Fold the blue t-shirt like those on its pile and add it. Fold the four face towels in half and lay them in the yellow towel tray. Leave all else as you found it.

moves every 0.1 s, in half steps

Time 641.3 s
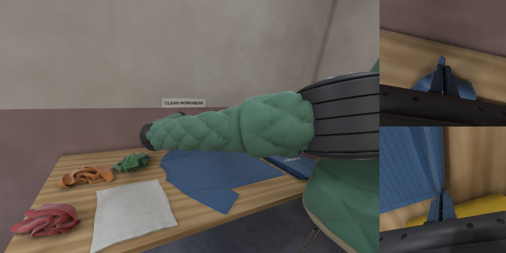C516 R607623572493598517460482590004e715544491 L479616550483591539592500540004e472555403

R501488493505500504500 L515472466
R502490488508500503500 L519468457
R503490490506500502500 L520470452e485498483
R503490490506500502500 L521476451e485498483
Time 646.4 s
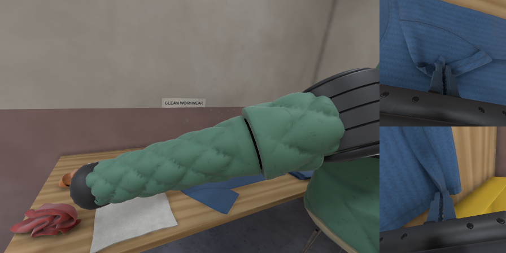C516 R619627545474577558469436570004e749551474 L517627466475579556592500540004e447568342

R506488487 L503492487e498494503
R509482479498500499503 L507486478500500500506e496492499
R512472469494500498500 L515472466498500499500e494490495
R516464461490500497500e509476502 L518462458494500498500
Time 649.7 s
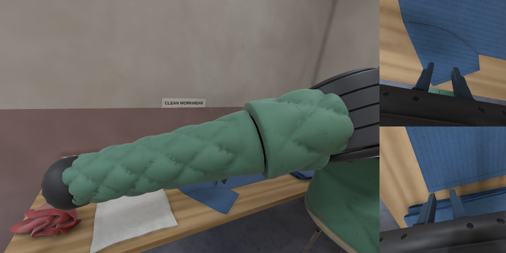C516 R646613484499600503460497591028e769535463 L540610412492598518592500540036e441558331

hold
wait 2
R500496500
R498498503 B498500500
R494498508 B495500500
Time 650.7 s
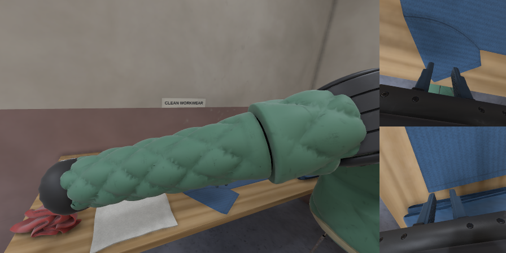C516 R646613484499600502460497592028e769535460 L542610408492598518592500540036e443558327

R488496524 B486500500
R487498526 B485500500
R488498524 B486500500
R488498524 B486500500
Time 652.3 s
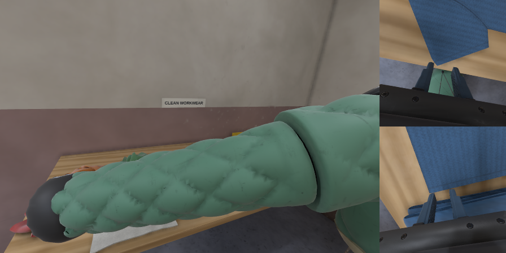C516 R647616483499600503460497592028e768537452 L548613396492598518592500540036e449560314

R509544482 L495552509
R509550482498500499500 L494558511502500501500
R509548482498500499500 L494556511
R510536485498500499500 L497544508
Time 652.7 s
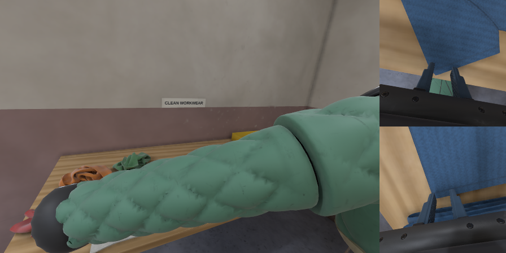C516 R649627479500600501460499592028e769541451 L547625398492598519592500540033e451565313

R507524488 L498530503e505508504
R503510492 L500514500e501502506
R500500497500500500500 L500502500
hold
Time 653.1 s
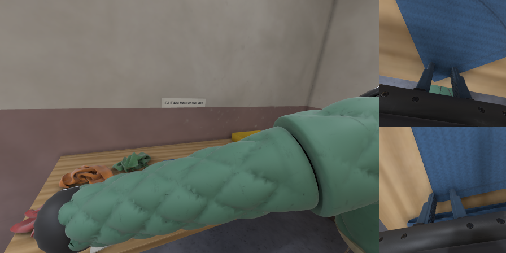C516 R650630478500600500460500592028e769542450 L547630399492598519592500540033e451566313

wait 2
L500498497
hold
L499498494
hold
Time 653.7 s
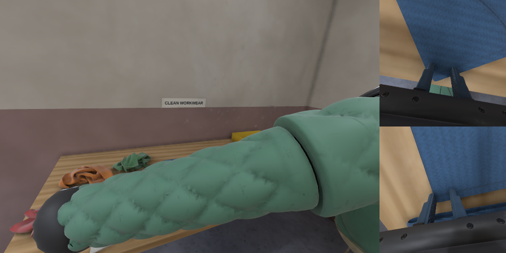C516 R650630478500600500460500592028e769542450 L546630399492598519592500540033e451566313

hold
hold
R500500497 L500500500
L500502500
R501502498 L498502499
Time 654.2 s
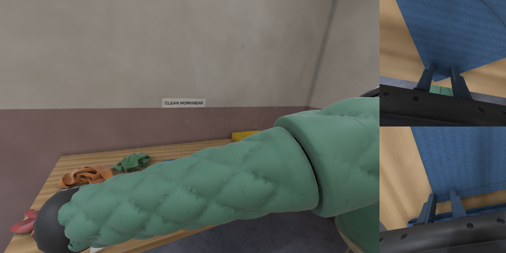C516 R650631478500600500460500592028e769542450 L546630399492598519592500540033e451566313

R501502498 L500502497501498498497
R500502497 L500502497
R500502497 L498504499
hold
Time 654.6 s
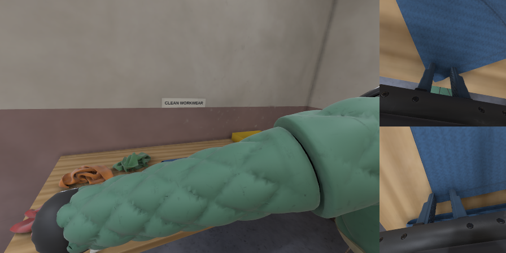C516 R650631478500600501460499592028e769542450 L546631399492598519591499540030e451566312

R500504497 L498504499
hold
R500502497 L498502499
R498502499498500499494 L498502499500500503495
hold
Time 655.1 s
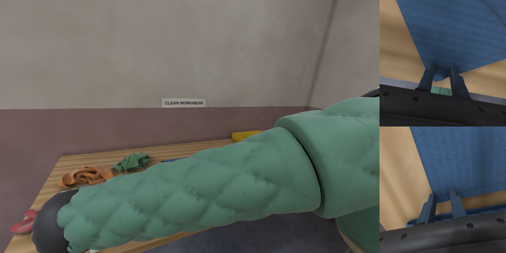C516 R650631478500600500460500592022e768543450 L546631399492598519592500540030e451566313

R499502502500500500490 L498502499500500500490
R499502502
R500502500500500500495 L500502497500500500494
R499502502
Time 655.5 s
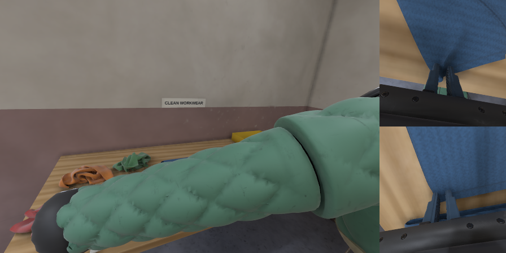C516 R650631479500600501460499592013e768543451 L546631399492598519592499540015e451566312

R499502502500500500496 L498504499499500502495
R499502502
R499502502498500499497 L500502497502500501496
R498502503
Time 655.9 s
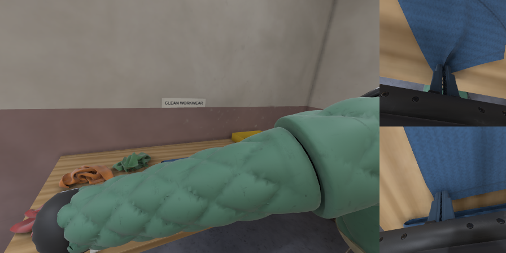C516 R649631480500600500460500592001e767543451 L546631399492598520592499540004e451566313

R498502503500500500500
hold
R499502502
hold
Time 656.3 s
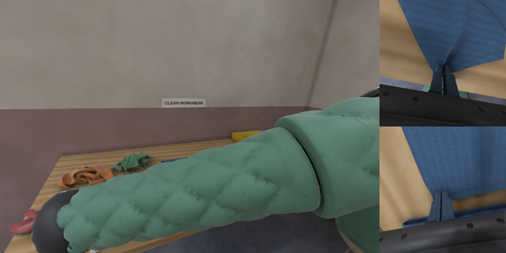C516 R649631480500600500460500592001e767543451 L546631399492598520592499540004e451566312

hold
hold
L498504499
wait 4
R500492497
R500486497500500500509
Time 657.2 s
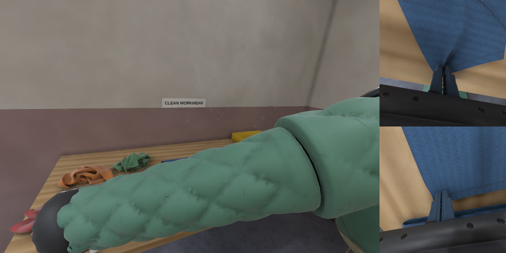C516 R649631480500600500460500592001e767543451 L546631399492598520592499540004e451566313

R497488500
R496492502502500501528
R495496503
R493498505500500500509
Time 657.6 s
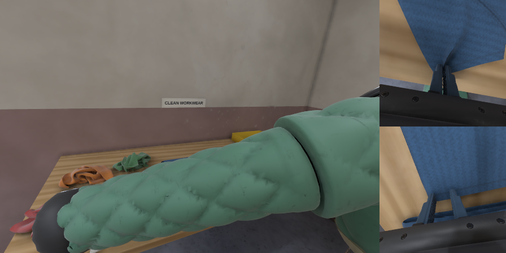C516 R648629481500600501460499592029e767542451 L546631399492598520592499540004e451566312

R495498506
R498498503
R498504499
R500508497
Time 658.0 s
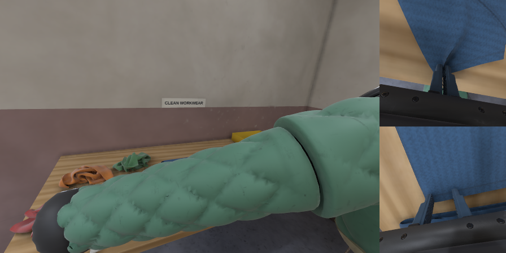C516 R648630482500600500460500592038e766543452 L546631399492598520592499540004e451566312

R500506497
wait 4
R498500499
R500502497
hold
hold
hold
R500502497
R500502497500500500494
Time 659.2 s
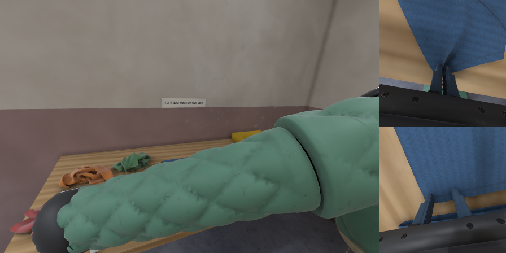C516 R648631482500600501460499592038e766544452 L546631399492598520592499540004e451566312

hold
hold
hold
R501502498500500500495
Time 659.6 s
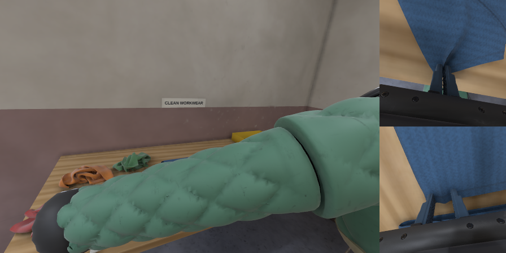C516 R648631482500600501460500592032e766544452 L546631399492598520592499540004e451566313

hold
R501502498500500500495
hold
R501502498500500500495
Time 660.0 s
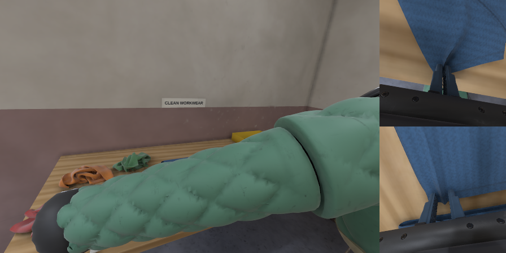C516 R648631482500600500460500592023e766544452 L546631399492598520592499540004e451566312

hold
R500502497500500500494
hold
R501504498500500500496
